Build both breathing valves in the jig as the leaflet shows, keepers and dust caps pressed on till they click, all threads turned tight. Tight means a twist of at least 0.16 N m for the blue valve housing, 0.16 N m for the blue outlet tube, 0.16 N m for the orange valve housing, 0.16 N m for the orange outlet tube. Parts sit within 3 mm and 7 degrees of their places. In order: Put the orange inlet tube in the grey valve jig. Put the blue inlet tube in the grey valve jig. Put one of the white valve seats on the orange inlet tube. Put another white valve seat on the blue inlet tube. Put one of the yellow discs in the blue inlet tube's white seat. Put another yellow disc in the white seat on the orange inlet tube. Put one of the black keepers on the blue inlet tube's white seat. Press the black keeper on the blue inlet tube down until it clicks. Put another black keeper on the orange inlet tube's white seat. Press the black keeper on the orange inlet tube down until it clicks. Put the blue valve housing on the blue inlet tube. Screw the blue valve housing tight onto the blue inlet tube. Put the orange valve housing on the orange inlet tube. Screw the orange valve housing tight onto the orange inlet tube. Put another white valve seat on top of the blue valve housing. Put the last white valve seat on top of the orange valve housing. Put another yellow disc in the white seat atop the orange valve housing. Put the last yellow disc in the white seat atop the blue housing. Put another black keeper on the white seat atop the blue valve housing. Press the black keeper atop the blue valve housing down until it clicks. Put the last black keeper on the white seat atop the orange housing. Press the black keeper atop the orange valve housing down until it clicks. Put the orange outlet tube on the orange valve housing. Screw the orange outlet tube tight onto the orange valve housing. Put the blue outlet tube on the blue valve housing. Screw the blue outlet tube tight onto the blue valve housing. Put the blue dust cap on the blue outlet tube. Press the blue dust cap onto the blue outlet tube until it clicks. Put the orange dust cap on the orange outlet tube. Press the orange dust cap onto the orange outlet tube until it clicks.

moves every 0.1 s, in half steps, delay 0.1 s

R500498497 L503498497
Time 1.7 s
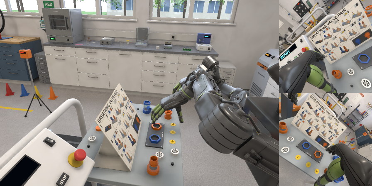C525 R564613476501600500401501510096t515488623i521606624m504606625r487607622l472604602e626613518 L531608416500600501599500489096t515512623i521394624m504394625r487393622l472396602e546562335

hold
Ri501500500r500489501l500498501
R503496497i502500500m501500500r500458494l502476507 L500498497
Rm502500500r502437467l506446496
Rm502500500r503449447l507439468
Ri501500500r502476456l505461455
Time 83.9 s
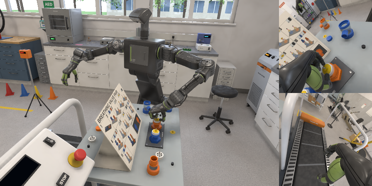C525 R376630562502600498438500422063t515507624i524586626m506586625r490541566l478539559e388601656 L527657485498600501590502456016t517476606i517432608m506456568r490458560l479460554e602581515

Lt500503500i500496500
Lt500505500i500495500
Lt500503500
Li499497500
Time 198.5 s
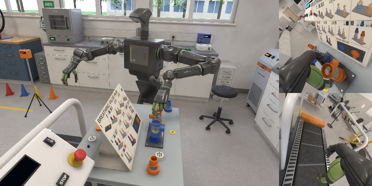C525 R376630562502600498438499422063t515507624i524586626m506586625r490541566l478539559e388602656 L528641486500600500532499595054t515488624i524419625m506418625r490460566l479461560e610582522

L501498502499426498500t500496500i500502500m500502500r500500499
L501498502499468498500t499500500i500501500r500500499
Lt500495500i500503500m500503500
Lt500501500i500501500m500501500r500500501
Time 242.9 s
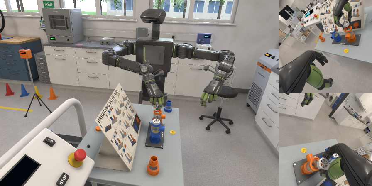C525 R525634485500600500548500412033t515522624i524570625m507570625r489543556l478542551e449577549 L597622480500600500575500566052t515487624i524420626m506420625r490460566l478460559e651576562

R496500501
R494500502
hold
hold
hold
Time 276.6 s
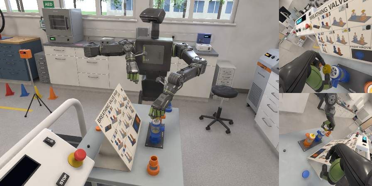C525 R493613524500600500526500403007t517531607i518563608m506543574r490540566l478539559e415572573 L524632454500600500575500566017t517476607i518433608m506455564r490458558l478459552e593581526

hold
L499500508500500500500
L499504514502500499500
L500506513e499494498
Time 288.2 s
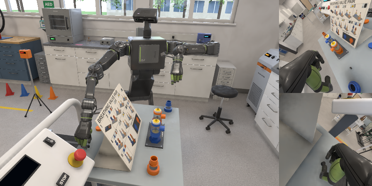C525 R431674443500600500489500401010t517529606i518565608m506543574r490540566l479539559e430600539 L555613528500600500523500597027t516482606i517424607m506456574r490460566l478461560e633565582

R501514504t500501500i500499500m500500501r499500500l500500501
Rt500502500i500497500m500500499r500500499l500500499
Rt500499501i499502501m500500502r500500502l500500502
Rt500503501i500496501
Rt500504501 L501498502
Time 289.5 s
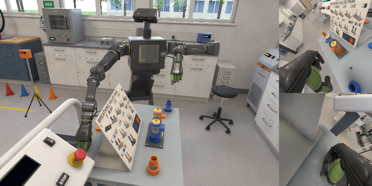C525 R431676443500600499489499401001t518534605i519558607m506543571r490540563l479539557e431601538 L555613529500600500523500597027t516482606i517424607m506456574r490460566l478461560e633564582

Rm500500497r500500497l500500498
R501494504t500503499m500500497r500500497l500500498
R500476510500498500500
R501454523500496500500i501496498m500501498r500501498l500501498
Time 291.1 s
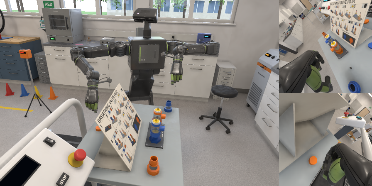C525 R435643499500600499515499401002t518534606i519558607m506545565r490542557l478541552e387577582 L555613529500600500523500597027t516482606i517424607m506456574r490460566l478461560e633565582

R509450599500486500500
R509450599503486500500
R509448599503486500500
R509448599502486499500e499470594
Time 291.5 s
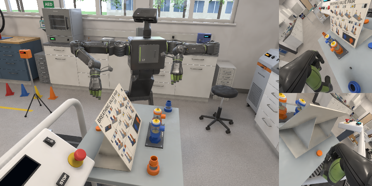C525 R436634517500600499524500403002t518534606i519558607m506545565r490542557l478541552e383569601 L555613529500600500523500597027t516482606i517424607m506456574r490460566l478461560e633565582

R516456593502484499500e502476588
R529476580500482500500e505482566
R538504544500484500500
R541538484503490500500
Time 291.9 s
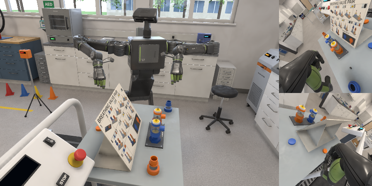C525 R441627536500600499535499406002t518534606i519558607m506545565r490542557l478541552e384565615 L555613529500600500523500597027t516482606i517424607m506456574r490460566l478461560e632564582

R537554447
R527548447
R515528467
R508508491497500500500
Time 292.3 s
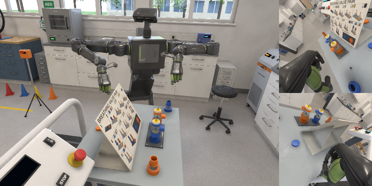C525 R448638526500600501538501407002t518534606i519558607m506545565r490542557l478541552e383570598 L555613528500600500523500597027t516482606i517424607m506456574r490460566l478461560e632564582

hold
R501496504
hold
B500501499
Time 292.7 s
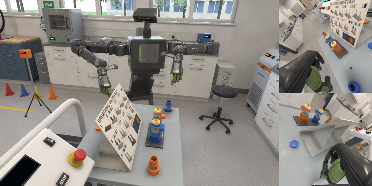C525 R448638526500600500538500407002t518534606i519558607m506545565r490542557l478541552e383570597 L555613529500600500523500597027t516482606i517424607m506456574r490460566l478461560e633564582

B499504495
B498509488
B497515481
B496521475
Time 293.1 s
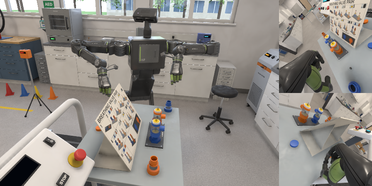C525 R447638528500600500536500407002t518534606i519558607m506545565r490542557l478541552e386570603 L554613528501600500525500597027t516482606i517424607m506456574r490460566l478461560e635564580

B496526470
B495530464
B494535458
B494540451
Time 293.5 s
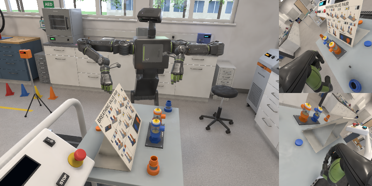C525 R450638540500600500526500404002t518534606i519558607m506545565r490542557l478541552e396571622 L557613529500600500534500594027t516482606i517424607m506456574r490460566l478461560e641564572

B493544446
B493547442
B492551438
B492555433
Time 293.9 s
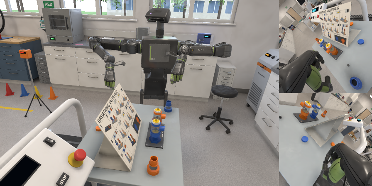C525 R455638559500600500510500400002t518534606i519558607m506545565r490542557l478541552e417570649 L558613530500600500550500587027t516482606i517424607m506456574r490460566l478461560e649564557

B492559429
B492561426
B492563423
B492565421
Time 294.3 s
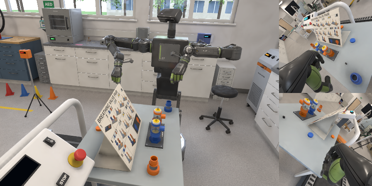C525 R466638581500600500488500401002t518534606i519558607m506545565r490542557l478541552e450571678 L561613531500600500568500574027t516482606i517424607m506456574r490460566l478461560e655564537

B491567419
B491568417
B491569416
B491570415
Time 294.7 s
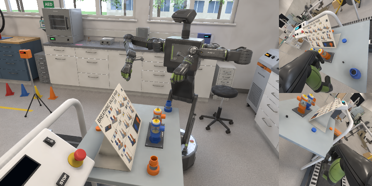C525 R484638603500600500463500407002t518534606i519558607m506545565r490542557l478541552e493570701 L564613531500600499584500555027t516482606i517424607m506456574r490460566l478461560e657564513

B492569416
B492568417
B491568417
B491566419
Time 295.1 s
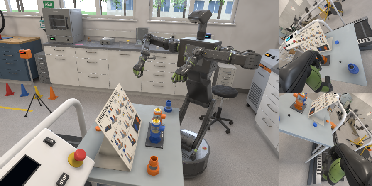C525 R508638620500600500441500419002t518534606i519558607m506545565r490542557l478541552e542570713 L567613530500600500595500532027t516482606i517424607m506456574r490460566l478461560e652564489

B492565421
B492563424
B492560427
B492557431
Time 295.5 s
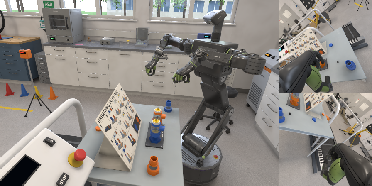C525 R534638630500600500423500436002t518534606i519558607m506545565r490542557l478541552e587570712 L569613528500600500600500508027t516482606i517424607m506456574r490460566l478461560e642564469

B492554434
B492551438
B493547443
Rt501503500i501496498r499501500 B494543448
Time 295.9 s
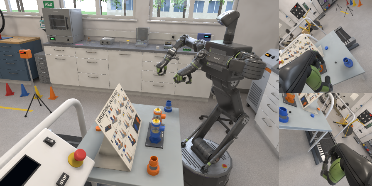C525 R556638633500600500412500452002t518534606i519558607m506545565r490542557l478541552e624570704 L571613527500600500599500488027t516482606i517424607m506456574r490460566l478461560e631564454

B494538453
B494533459
B495528465
B496524471
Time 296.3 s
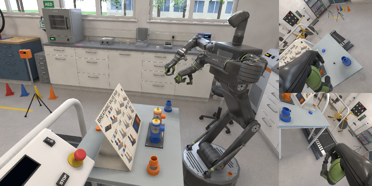C525 R572638632500600500406500465002t518534607i519558607m506545565r490542557l478541552e647570694 L572613525500600500597500475027t516482606i517424607m506456574r490460566l478461560e622564446

B496519477
B497514483
B499508490
B500504496
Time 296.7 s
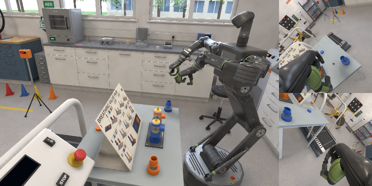C525 R579638631500600500404500471002t518534607i519558607m506545565r490542558l478541552e657570689 L572613524500600500595500468027t516482606i517424607m506456574r490460566l478461560e618564443

B504506499
B511515500
B519527500
B525537500
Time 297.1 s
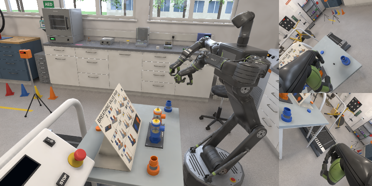C525 R578638629500600499404499471002t518534607i519558607m506545565r490542558l478541552e653571682 L570612522499600499595500468027t516482606i517424607m506456574r490460566l478461560e615564436

B530544500
B533549499
B534550499
L501496507500500500500 B534549499
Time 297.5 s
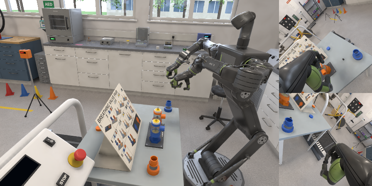C525 R566638605500600500404500471002t518534607i519558607m506545565r490542558l478541552e642571660 L558613498500600500595500468027t516482606i517424607m506456574r490460566l478461560e603565413

B532545500
L504498502 B527539500
B521531500
B514520500
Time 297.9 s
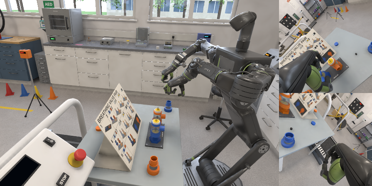C525 R555638585500600500404500471002t518534607i519558607m506545565r490542558l478541552e632570641 L547613478500600500595500468027t516482606i517424607m506456574r490460566l478461560e592564395

B506509500
hold
hold
hold
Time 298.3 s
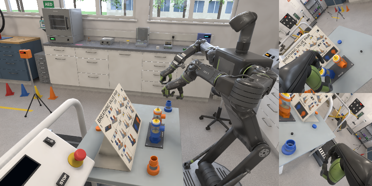C525 R553638582500600500404500472002t518534607i519558607m506545565r490542558l478541552e632570639 L545613475500600500595500468027t516482606i517424607m506456574r490460566l478461560e591564393

hold
hold
hold
hold
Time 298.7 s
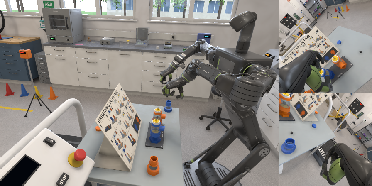C525 R553638582500600500404500471002t518534607i519558607m506545565r490542558l478541552e630571639 L545613475500600500595500468027t516482606i517424607m506456574r490460566l478461560e591565392

hold
R504470499 L507488477
R501446489 L508480447
R492452452500494500500 L514486419
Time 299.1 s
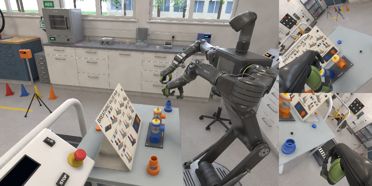C525 R553634582500600500404500472002t518534607i519558607m506545565r490542558l478541552e631570639 L545612472500600500595500468027t516482606i517424607m506456574r490460566l478461560e596564388

R480472413500490500500 L517498401
R474488395500488500500 L516504394
R473496391500488500500 L515506395
R474498392501490502500 L516504396
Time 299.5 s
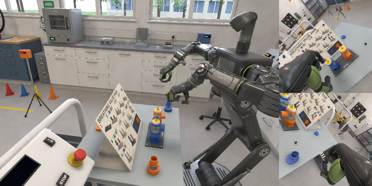C525 R548629564500600500407500464002t518534607i519558607m506545565r490542558l478541552e609578636 L548611450499600500595500468027t516482606i517424607m506456574r490460566l478461560e616569376

R475498394500490503500e380532448 L517502404
R475498394498488501500 L516502425
R475498394500488500500 L511502447
R477498392500488500500 L504500473
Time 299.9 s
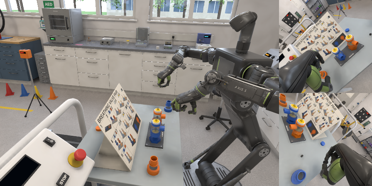C525 R542629537500600500410500456002t518534607i519558607m506545565r490542558l478541552e584584622 L552613430499600500595501468027t516482606i517424607m506456574r490460566l478461560e632571372

R475498394498488501500
R474498395498488501500
R475498394498488501500
R478498394498488501500
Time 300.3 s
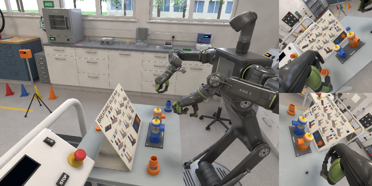C525 R536629516500600500414500449002t518534607i519558607m506545565r490542558l478541552e566588602 L551613429500600500595500468027t516482606i517424607m506456574r490460566l478461560e633571372

R478498394500488500500
R476498395500488500500
R476498395498488501500
R475498397498488501500
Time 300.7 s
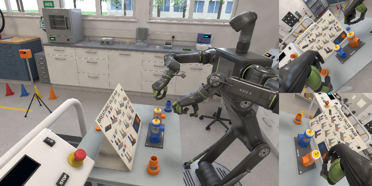C525 R530630493501600500419501441002t518534607i519558607m506545565r490542558l478541552e557588580 L551613429500600500595500468027t516482606i517424607m506456574r490460566l478461560e633571372

R475498397498488501500
R475498397498488501500
R477500400498488501500
R482512421498492501500
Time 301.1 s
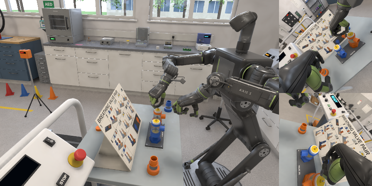C525 R524630469501600500425500434002t518534607i519558607m506545565r490542558l478541552e553587558 L551613429500600500595500468027t516482606i517424607m506456574r490460566l478461560e633571372

R488524450498494501500
R494518479
R499504496
hold
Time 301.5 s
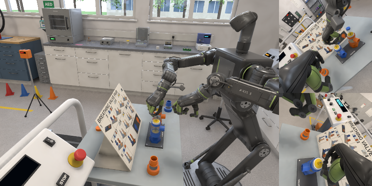C525 R522634459500600500428500431002t518534607i519558607m506545565r490542558l478541552e554588551 L551613429500600500595500468027t516482606i517424607m506456574r490460566l478461560e633571372

hold
hold
hold
R501498504
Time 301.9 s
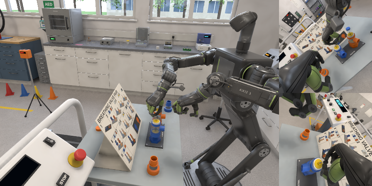C525 R522634459500600500428500431002t518534607i519558607m506545565r490542558l478541552e554588551 L551613429500600500595500468027t516482606i517424607m506456574r490460566l478461560e633571372

R501500507 L501498504
hold
hold
hold
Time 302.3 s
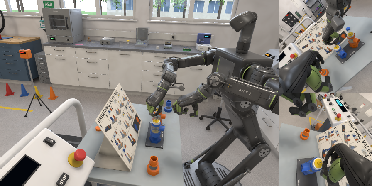C525 R522634460500600500428500431002t518534607i519558607m506545565r490542558l478541552e554588552 L551613429500600500595500468027t516482606i517424607m506456574r490460566l478461560e633571372

R506500498
R511504494
R509508495
R504508499
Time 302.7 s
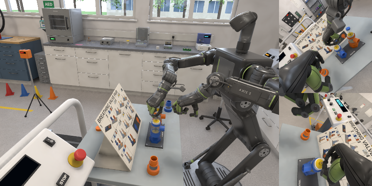C525 R523635458500600500428500431002t518534607i519558607m506545565r490542558l478541552e554589551 L551613429500600500595500468027t516482606i517424607m506456574r490460566l478461560e633571372

R501508502
R501508502
R503510503
R503510503
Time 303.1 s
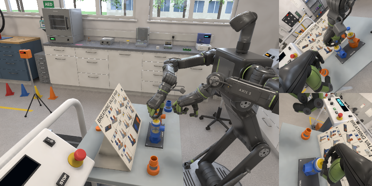C525 R523638458500600500428500431002t518534607i519558607m506545565r490542558l478541552e555590551 L551613429500600500595500468027t516482606i517424607m506456574r490460566l478461560e633571372

R503506503
hold
R501498502
hold
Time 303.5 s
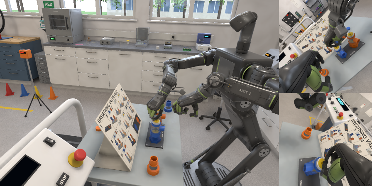C525 R523639458500600500428500431002t518534607i519558607m506545565r490542558l478541552e555591551 L551613429500600500595500468027t516482606i517424607m506456574r490460566l478461560e633571372

Ri500498499
Rt500501500i500499500
Rt500499500i500501500
Rt500496501i500503500
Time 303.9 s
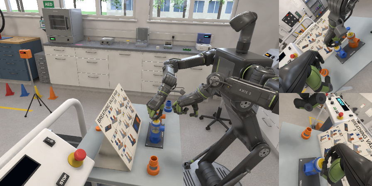C525 R523639458500600500428500431003t518534607i519558608m506545565r490542558l478541552e555591551 L551613429500600500595500468027t516482606i517424607m506456574r490460566l478461560e633571372

Rt500496501i500503500
Rt500497500
Rt500500499i500502500m500499504r500500502l500500502
Ri499502500m500499506r500500504l500500503
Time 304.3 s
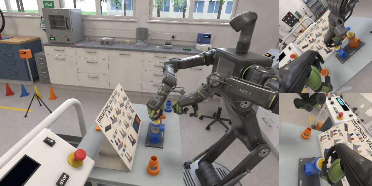C525 R523639458500600500428500431008t518530607i519561608m506545565r490542558l478541553e555591551 L551613429500600500595500468027t516482606i517424607m506456574r490460566l478461560e633571372

Rm500499507r500500504l500499503
R503490503t499500500m500500505r500498506
R503482503m500500503r500498504l500500502
R501478504m500500502r500499503l500500502
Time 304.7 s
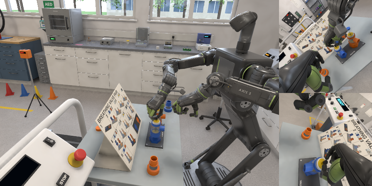C525 R523637458500600500428500431007t518531607i518563608m506544573r490540564l478540556e555590551 L551613429500600500595500468027t516482606i517424607m506456574r490460566l478461560e633571372

R501480504r500500502
R501486502l501500501
Rl501500501
hold
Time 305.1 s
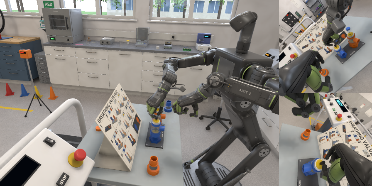C525 R523635458500600500428500431007t517531607i518563608m506544574r490540566l478540558e554589551 L551613429500600500595500468027t516482606i517424607m506456574r490460566l478461560e633571372

R503498503t500505500i500495500l501499502
hold
Ri500495500
Ri501495500
Rt500501500i501495500
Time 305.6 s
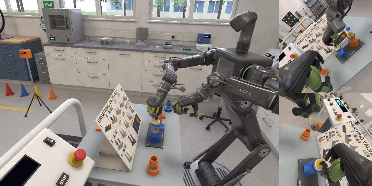C525 R523635458500600500428500431000t517536607i518557608m506544574r490540566l479539560e554589551 L551613429500600500595500468027t516482606i517424607m506456574r490460566l478461560e633571372

Rt500501500i501495500
Rt500502500i500495500
Rt500503500
Rt500504500
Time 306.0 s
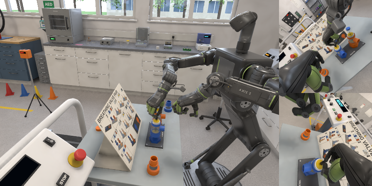C525 R523635458500600500428500431000t517537607i519552608m506544574r490540566l479539560e554589551 L551613429500600500595500468027t516482606i517424607m506456574r490460566l478461560e633571372

R501502502t500505499
R501506502t500501499i500499499
R503508503t501502498i501497498m500500499r500500498l500500498
R503512503m500500497r500500497l500500497
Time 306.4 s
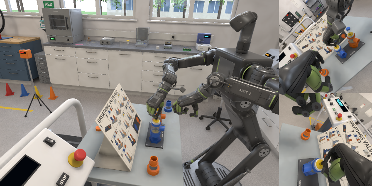C525 R523636458500600499428500431000t517539607i519551608m506544574r490540566l479539560e554589551 L551613429500600500595500468027t516482606i517424607m506456574r490460566l478461560e633571372

R503516503t502513493i503488493
R503522503t503522485i504481485m500500497r500500497l500500497
R501528504t505527480i506477480m500500497r500500497 L501498502
R502534506m500500497l501501498
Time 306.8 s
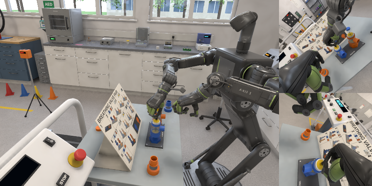C525 R523636458499600498428498431000t517540605i520550606m506544570r490540563l479539556e554590551 L552612429499600500595500468027t516482606i517424607m506456574r490460566l478461560e633571372

R502536506t505526480m500500497r500500497l501501498
Rm500500497l501501498
Rm500500497r500501497l500501498
Rm500500497r500501497l500500498
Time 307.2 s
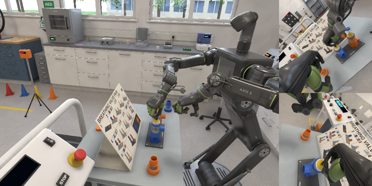C525 R523637458499600498428498431000t517540605i520550606m507544566r490540560l479540553e555590551 L552612430499600500595500468027t516482606i517424607m506456574r490460566l478461560e632571372

R502530506m500500497l500501498
R502516506m500501498r500501498
R502498506l500501499
R502484506m500501499r500501499
